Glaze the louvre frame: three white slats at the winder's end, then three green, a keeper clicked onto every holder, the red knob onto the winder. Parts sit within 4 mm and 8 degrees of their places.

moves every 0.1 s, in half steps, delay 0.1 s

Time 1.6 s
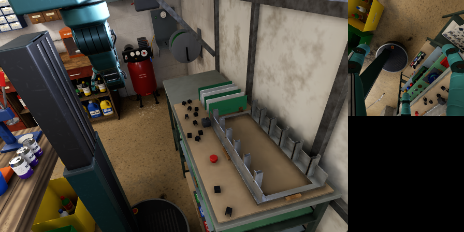C535 R382624524500600500597500523148t500416653i573542653m427542653e416595470

hold
R504502500500502500500t500506500i495497500m505497500
R513504499500506500500t500512500i490494500m510494500
R529508497500514500500t500511500i490494500m510494500
R545510494503522499500t500508500i491495500m509495500
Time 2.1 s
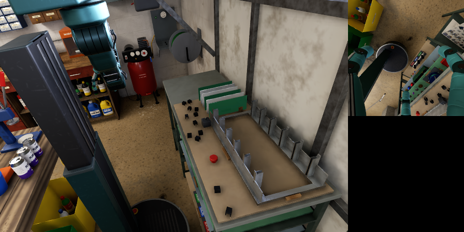C535 R384625524500600500598500520133t500425653i565537653m435537653e416596470

R565514494503528499500t500506500i491495500m509495500
R584518488503536499500t500505500i491495500m509495500
R598516486501540496500t500506500i491495500m509495500
R605514484501540496500t500507500i491495500m509495500
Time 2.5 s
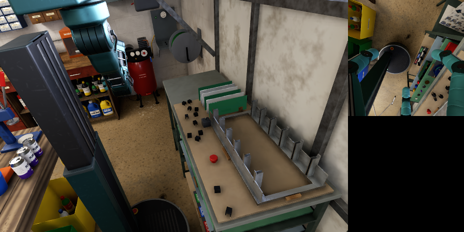C535 R399628522501600502600499497111t500433653i554531653m446531653e423602464

R605512484501538496500t500508500i490494500m510494500
R604510481502536494500t500508500i490494500m510494500
R605508480500534494500t500508500i490494500m510494500
R605506480500534494500t500508500i490494500m510494500
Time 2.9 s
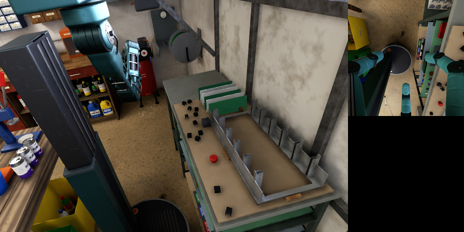C535 R419630519504600503596497472090t500442653i544525653m456525653e433607457

R606504478502534494500t500508500i489494500m511494500
R606502478502532494500t500510500i489494500m511494500
R606502478500530494500t500512500i489493500m511493500
R606500478500530494500t500512500i489493500m511493500
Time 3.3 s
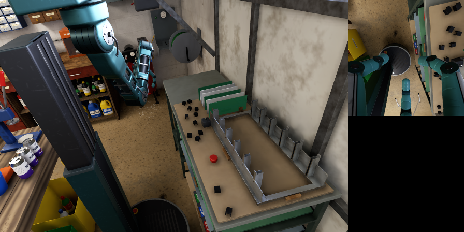C535 R445631514508600502585494447059t500455653i530517653m470517653e440610451

R606500478500530494500t500513499i489493499m511494499
R604500477502530494500t500513499i494497499m506497499
R605498475502528494500t500513500i496497500m504497500
R605498475501528492500t500511500i498499500
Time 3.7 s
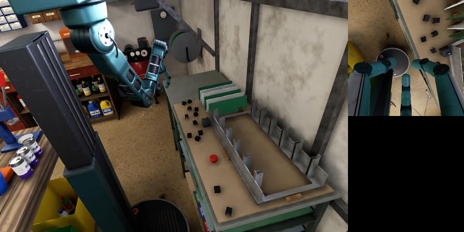C535 R468631509512599501571492430032t500471652i519511652m481511652e448610447

R605496475501528492500t500511495i482490491m518490491
R604498477502528494500t500502500i499499500m501499500
R604498477502528494500t500506498i494496497m507496497
R607498476503528493500t500516493i484491489m516491489
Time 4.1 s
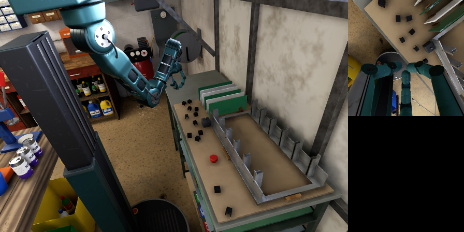C535 R490631503516599499554491416013t500481651i511506650m489506650e456609446

R605496475503528493500t500499501i503501501m497502501
R605498475503530493500i510506505m489506505
R605496475506528491500
R605496475506528491500t500497502
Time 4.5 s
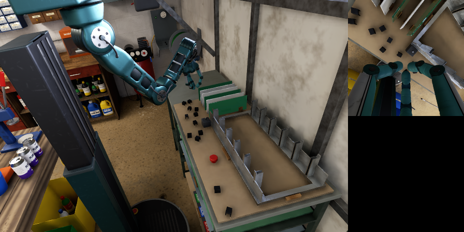C535 R510630499519598498537491408011t500484651i511506650m489506650e465606445

R604498477505528493500t500499501
R604498477505528493500
R605498475506528491500
R605496475506528491500
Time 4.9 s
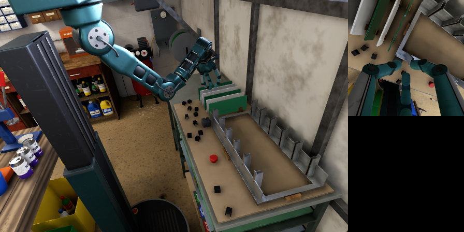C535 R536630493524597497514493401022t500481653i516509652m483510652e474601443

R604496477506526491500
R604496477506526491500
R592498479507524492500
R577498481507520494500
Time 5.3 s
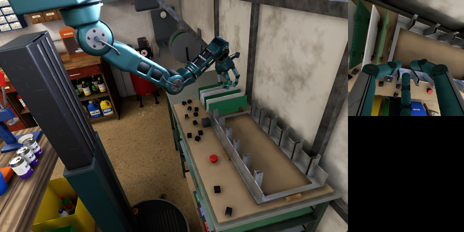C535 R558629487528596495494497400022t500481653i516509652m483510652e484594443

R555498487504516495500
R535498493501510496500
R519500497
R507500499501502498500
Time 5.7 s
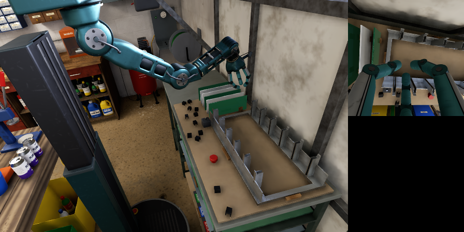C535 R569629485530595495484499401022t500481653i516509652m483510652e491588442

hold
hold
hold
B502500505
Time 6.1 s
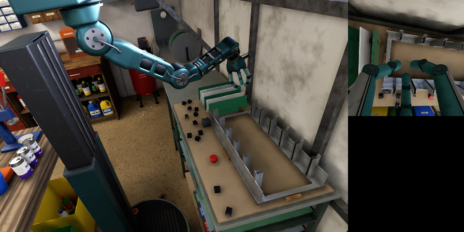C535 R570629485530595495483500401022t500481653i516509652m483510652e491588442

B508500519
R499500504 B515501538
B521501554
R503504508 B524501561
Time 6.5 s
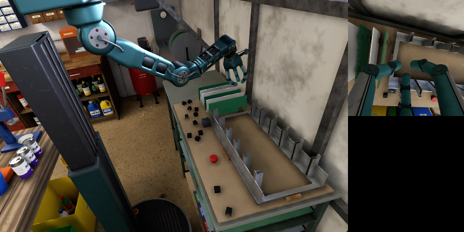C535 R567628497531595498491500400022t500481653i516509652m483510652e492588447

B525501562
R501500503500498500500 B523501557
B518501545
B510500527
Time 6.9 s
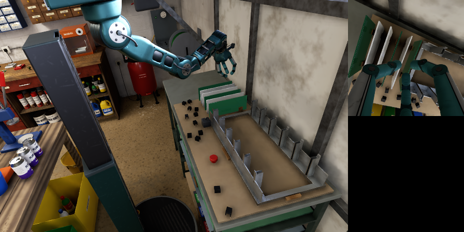C535 R559629527530595503509500400022t500481653i516509652m483510652e493588464

R498496493
R499496492
hold
R501500498500502500500
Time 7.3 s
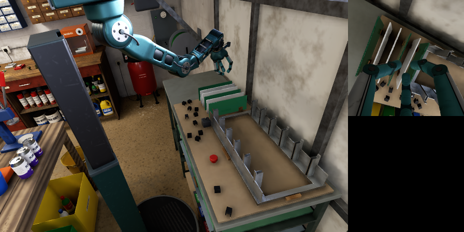C535 R557629531531595504512500401022t500481653i516509652m483510652e493588468

hold
R502502504500500500500
R499500502
hold
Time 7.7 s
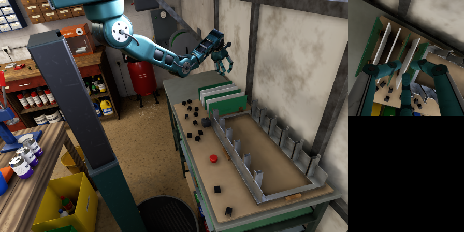C535 R557629531531595503511500401022t500481653i516509652m483510652e493588468

hold
hold
hold
R502508501e500508500
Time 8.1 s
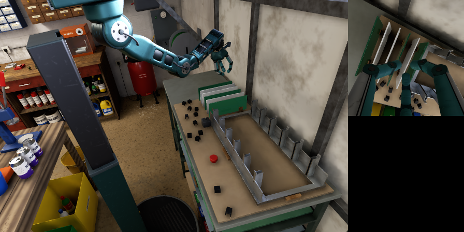C535 R557629531531595504511500401022t500481653i516509652m483510652e493588468

R500522500e500522500
R500538500e500536500
R500548500e498544499
R500552500e498546499
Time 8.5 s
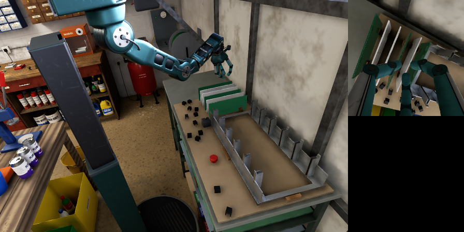C535 R557634531531595504511500401022t500481653i516509652m483510652e493592468

R500546500e498544499
R500544500e500542500
R500540500e500542500
R500532500e502540501
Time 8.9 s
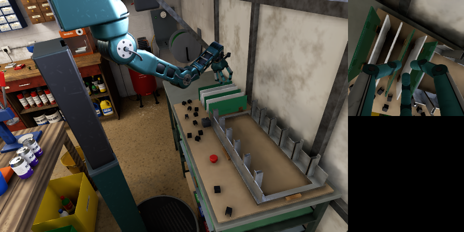C535 R557645531531595504511500401022t500481653i516509652m483510652e493602468

Re502526501
R500502500
hold
hold
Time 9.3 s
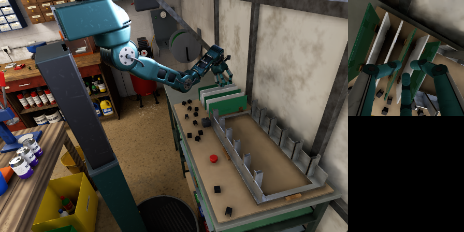C535 R557648531531595504511500401022t500481653i516509652m483510652e493607468

hold
E499499
E483490
E455473
E425455
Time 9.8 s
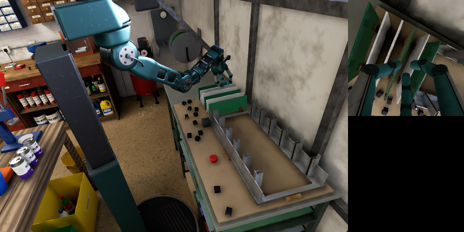C535 R557648531531595504511500401022t500481653i516509652m483510652e493607468

E408445
E412447
E438462
hold
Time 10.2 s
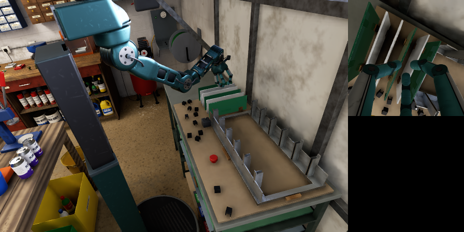C535 R557648531531595504511500401022t500481653i516509652m483510652e493607468

hold
hold
hold
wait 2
R495504505500498500500
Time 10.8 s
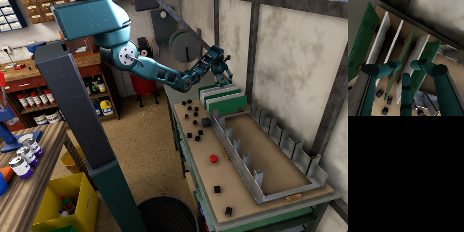C535 R557648531531595504511500401022t500481653i516509652m483510652e493607468

R487508514
R473516525500494500500
R465522534500492500500
R463530534500492500500
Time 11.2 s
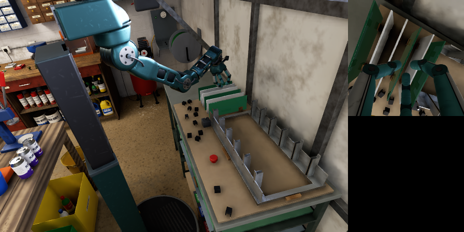C535 R554650534530595504514500401022t500481653i516509652m483510652e492608469

R468534528500492500500
R480532517
R493524507
R500514500
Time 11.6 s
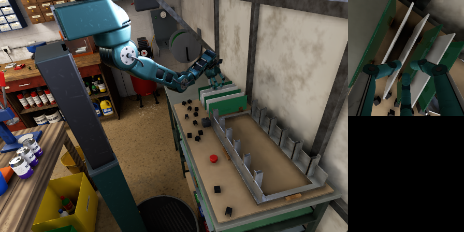C535 R548656540530595506519500402022t500481653i516509652m483510652e489609471

hold
hold
hold
R500504500
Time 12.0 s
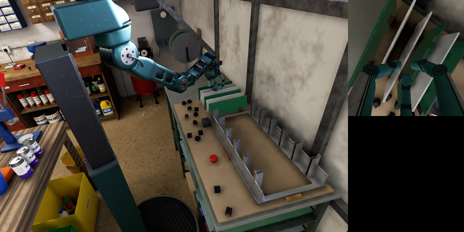C535 R548658540530595506519500402022t500481653i516509652m483510652e488609471

R500510500
R500518500
R500522500
R500522500
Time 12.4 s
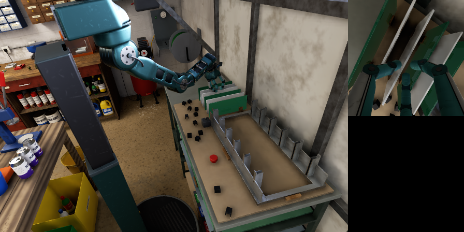C535 R548661540530595506519500402022t500481653i516509652m483510652e488609471

R500520500t500503500i498499500m502499500
R500518500t500505500i496498500m504498500
R500514500t500505500m504497500
R500508500t500505500i496498500m504497500
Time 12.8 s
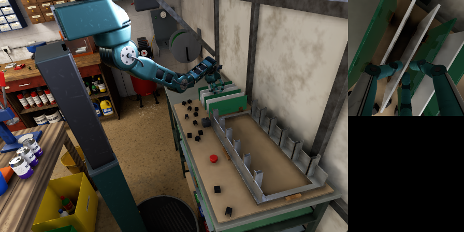C535 R548665540530595506519500402016t500484653i514508652m485508653e488609471

R500504500t500505500i496498500m505497500
Rt500505500i496498500m505497500
R500502498t500500499i500500499m505497500
Rm506497499
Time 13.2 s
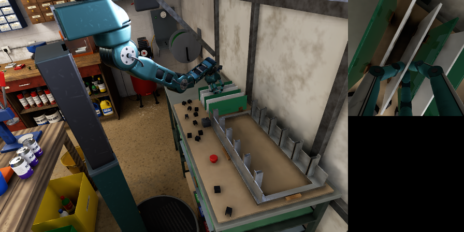C535 R548666540530595506519500402009t500488654i511507653m489506654e488609471

Rt500500499i501500500m507496499
Rt500521490i478487486m523487483
Rt500537474i460477462m539478458
Rt500546459i456475443m544474434
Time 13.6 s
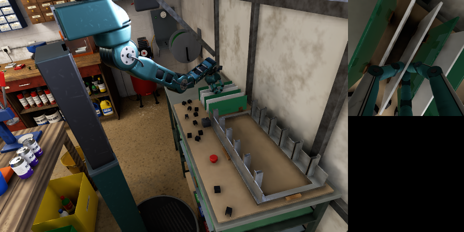C535 R548666540530595506519500402001t500488653i506504650m494503652e488609471

Rt500545459m543475437
Ri459476445
Rm543475438
Rt500544460
R500496502
hold
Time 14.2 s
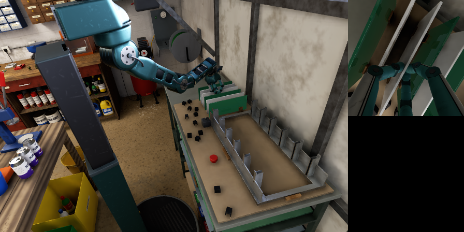C535 R548666539530595506519500402000t500488652i505503649m496503651e488609471

hold
hold
R500488500
R500478500
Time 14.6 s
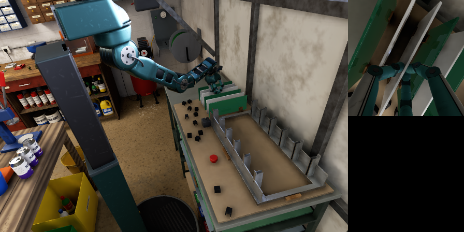C535 R548666540530595505519500402000t500488652i505503649m496503651e488609471

R500462500
R498448500t500544461
R498424500
R498410498
